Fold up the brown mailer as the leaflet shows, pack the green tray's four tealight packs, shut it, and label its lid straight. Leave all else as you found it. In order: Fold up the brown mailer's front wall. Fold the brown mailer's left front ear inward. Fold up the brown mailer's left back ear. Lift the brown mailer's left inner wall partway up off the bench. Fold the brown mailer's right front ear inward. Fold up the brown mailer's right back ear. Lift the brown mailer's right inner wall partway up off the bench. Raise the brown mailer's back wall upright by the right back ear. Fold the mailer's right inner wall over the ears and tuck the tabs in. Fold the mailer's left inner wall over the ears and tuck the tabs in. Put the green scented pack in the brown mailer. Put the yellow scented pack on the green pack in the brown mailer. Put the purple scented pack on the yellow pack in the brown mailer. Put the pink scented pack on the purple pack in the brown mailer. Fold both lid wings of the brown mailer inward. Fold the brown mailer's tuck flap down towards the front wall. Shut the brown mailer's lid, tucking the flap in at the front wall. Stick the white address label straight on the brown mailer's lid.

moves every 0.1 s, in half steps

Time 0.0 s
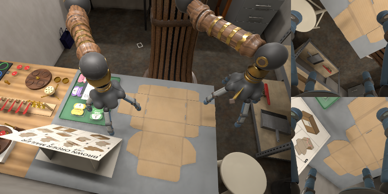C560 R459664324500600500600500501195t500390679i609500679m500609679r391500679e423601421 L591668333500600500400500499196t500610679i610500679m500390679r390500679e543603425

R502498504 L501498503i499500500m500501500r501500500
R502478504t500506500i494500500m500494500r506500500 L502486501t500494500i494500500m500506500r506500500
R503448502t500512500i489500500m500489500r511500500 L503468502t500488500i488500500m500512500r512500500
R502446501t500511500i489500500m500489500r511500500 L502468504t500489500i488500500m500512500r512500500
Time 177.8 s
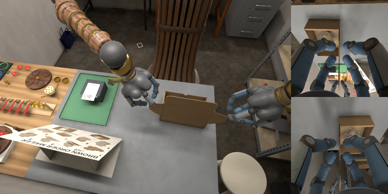C560 R498659332537593495579472555029t500476679i524500679m500525679r476500679e411589421 L586659314463592510550529418030t500525678i525500679m500476678r475500679e681579384

hold
R499502497
L498500499
hold
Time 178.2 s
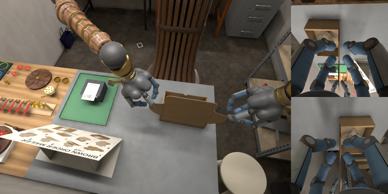C560 R498660332537593495579472555029t500476679i524500679m500525679r476500679e412589421 L586659313463592510550529418030t500525678i525500679m500476678r475500679e681579384

hold
hold
R511526504498500499500 L489528507498500499500
R520554505497500498500 L475558511e481532489
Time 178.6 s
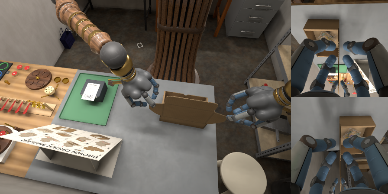C560 R498660332537593495579472555029t500476679i524500679m500525679r476500679e412591421 L586660313463593510550529418030t500525678i525500679m500476678r475500679e680580384

R524562502 L471564511e476536486
R519550499 L477552508e477530487
R512530502 L487528507
L497508505
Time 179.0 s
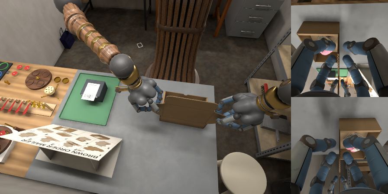C560 R503673331537593494578472555029t500476679i524500679m500525679r476500679e414598420 L580673315464593510550529418030t500525679i525500679m500476678r475500679e677586382

hold
hold
hold
hold
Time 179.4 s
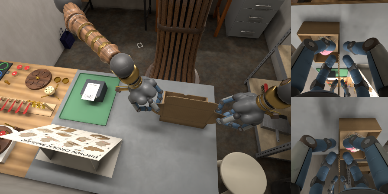C560 R503673332537593494578472555029t500476679i524500679m500525679r476500679e414598420 L581673315464593510550528418030t500525678i525500679m500476678r475500679e677586382

hold
R501496503
hold
hold
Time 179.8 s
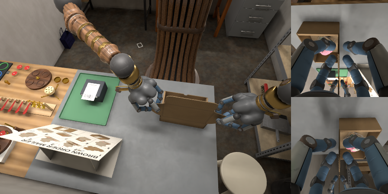C560 R503673332537593494578472555029t500476679i524500679m500525679r476500679e414598420 L581673315464593510550528418030t500525679i525500679m500476678r475500679e677586382

hold
Rt500505500i495500500m500495500r505500500 Lt500496500i495500500m500504500r505500500
hold
Rt500505500i495500500m500494500r505500500 Lt500496500i494500500
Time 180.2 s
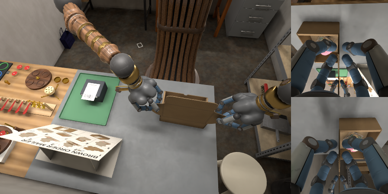C560 R503673332537593494578472555022t500480679i521500679m500521679r479500679e414598420 L581673315464593510550528418024t500521679i521500679m500478678r479500679e677586382

Rt500505500i494500500m500494500r506500500 Lt500496500i494500500m500504500r505500500
Rt500505500i495500500m500494500r505500500 Lt500496500i494500499m500504500r505500500
Rt500505500i494500500m500494500r506500500 Lt500496500i494500499m500504500r505500500
Rt500505500i494500499m500494499r506500499 Lt500496500i494500499m500505500r505500499
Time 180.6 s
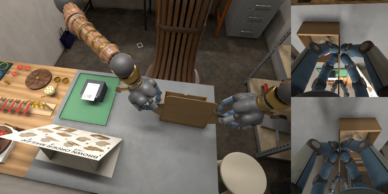C560 R503673332537593494578472555010t500485679i515500679m500515680r485500679e414598420 L581673315464593510550528418015t500517679i515500679m500482679r484500679e677586382

Rt500505500i494500499m500494499r506500499 Lt500496500i499500500m500504500r505500500
Rt500501499i497500498m500497498r503500498 Lt500496500i501500500m500505500r505500500
Rt500505496i491500495m500491495r508500495 Lm500505500r505500500
Rt500509494i485499491m500485491r514501491 Lt500498498i493500497m499505497r504500497
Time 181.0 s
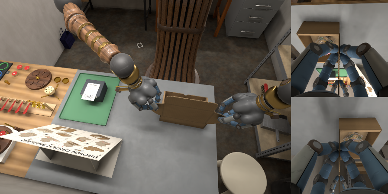C560 R503673332537593494578472555007t500487679i513500679m500513679r487499679e414598420 L581673315464593510550528418009t500514679i516500679m501486680r488500680e677586382

Rt500512493i482499489m499482489r518501489 Lt500494496i486500493m499511493r510500493
Rr517501490 Lt500489493i481500490m499517489r516500489
Li484501491m499517489r517499489
R501498507500508500500i484499490r516501491 L501498507500492500500m499516490r516499490
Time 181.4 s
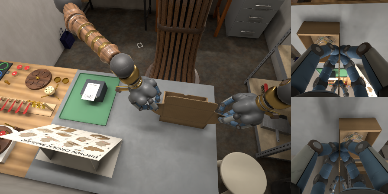C560 R503673332537593494579472555005t500488678i512500678m500512678r488499678e414598420 L580673315464593510550528418006t500512678i512499678m501487678r489501678e677586382

R502498513500524500500 L499498513498476499500
R505498516500534500500r515502491 L499498518498466499500
R507498520500536500500 L500498521500464500500e518490513
R508498518500536500500 L500498521500464500500e516488512
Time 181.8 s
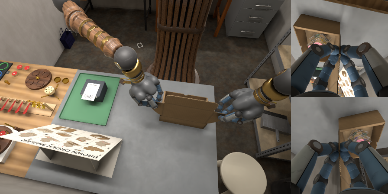C560 R504673335534593485590472533005t500487678i512500678m501512678r489499678e411598423 L581673318463593500569527433006t500513678i512500678m501488678r489500678e682584386

R509500517502536501500 L498498520500464500500e516484512
R510500515502538501500 L496498519500464500500
R512498516500538500500 L494498519500464500500m497515491
R514498515500536500500e501500498 L491498520500462500500
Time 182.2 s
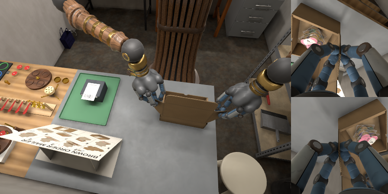C560 R505673337529593477596472510005t500487678i512500678m502512678r489499678e410598425 L580673321465593491583527452006t500513678i512500678m501488678r489501678e686580388

R513500514499536502500i484499490m496484490 L489498519500462500500
R515500513499536502500 L488498516500464500500
R516498512500536500500 L488498516500464500500
R515500511502536501500 L487498518500464500500m496515491e492498493
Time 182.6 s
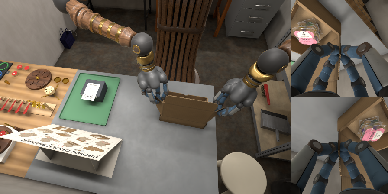C560 R508673339521593470595473483005t500487678i512500678m501512678r489499678e411599424 L579673324469593481594527477006t500513678i512500678m501488678r489501678e687578389

R517500510502536501500 L487498515500464500500e487500490
R518500508500538500500 L485500514498464499500e483504486
R518500508500538500500 L485500514498464499500
R518500508500536500500 L485498514500462500500
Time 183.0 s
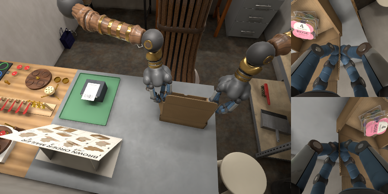C560 R512672341511593465585473454005t500487678i512500678m501511678r489499678e415602421 L576673327477593472596526507006t500513678i512500678m501488678r489501678e685578387

R519498504499536502500 L482498511501462498500
R519500504501536503500e536510470 L482500511501464498500
R519500504502536501500e538508469 L483498509498464499500
R517500503502536501500 L482498508498464499500
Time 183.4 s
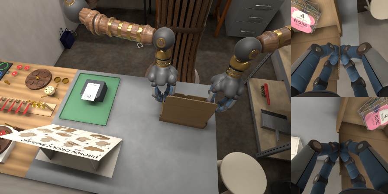C560 R515673341500593464569474432004t500487678i512500678m501511678r489499678e421605415 L573673328486593467590526534006t500513678i512500678m500488678r489501678e680581384

R517500503499536502500 L482500508501464498500
R518502505496534502500t501512493i485498491r514503492 L484502512496466500500i486502492m495515491r515498491
R516506512489530503500 L487506518487470502500e479522488
R513512521479520504500 L495512525479480504500e495532502
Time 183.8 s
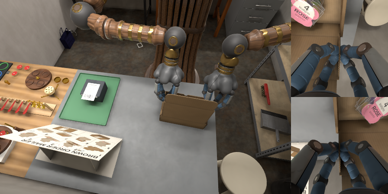C560 R518673342490591460551470420004t500488678i512500678m501512678r488499678e429609411 L571674331493591459580530553006t500512678i511500678m500488678r489501678e675585381

R512518532471508507500 L502518533472492505500e512546516
R507524536466502508500 L507522536465498505500e523552524
R507528536463500509500 L507526536464500507500t499490494r516497490
R506530533465500510500e508526507 L505530532464500507500
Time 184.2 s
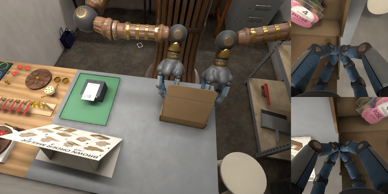C560 R520678349485577438552453429004t500488678i512500678m501512678r488499678e429615413 L572678337489578438577546545006t500512678i511499678m500488678r489501678e679596386

R506532531465500510500t501512493i485497491m496484491e514528503 L506532531464500507500
R505534528465498510500e516532504 L505534528462500506500
R504538525465498510500e521534503 L506536526462500506500
R502538524465498510500e526532499 L505538524462502506500
